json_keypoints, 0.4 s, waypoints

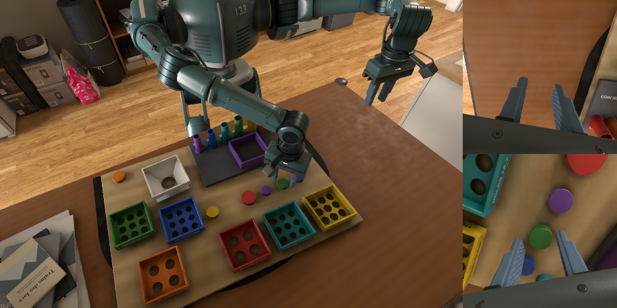R 527 83 47, 0 -1 -100, -65 -76 0, 42. L 424 369 196, 1 1 -100, 10 -100 -1, 33. Base. Camera 913 -119 683, -63 9 -77, 21 98 -5
{"right": {"points": [526.0, 83.6, 167.2, 546.5, 106.3, 47.1, 506.5, 59.3, 47.3]}, "left": {"points": [423.3, 368.3, 316.5, 426.5, 342.9, 196.3, 421.5, 395.3, 196.6]}, "base": [0.0, 0.0, 0.000]}

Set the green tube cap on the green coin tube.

{"right": {"points": [525.6, 83.1, 147.4, 546.1, 106.8, 27.5, 506.1, 59.8, 27.3]}, "left": {"points": [423.3, 368.4, 316.4, 426.5, 342.9, 196.2, 421.5, 395.3, 196.5]}, "base": [-0.1, -0.1, 0.000]}
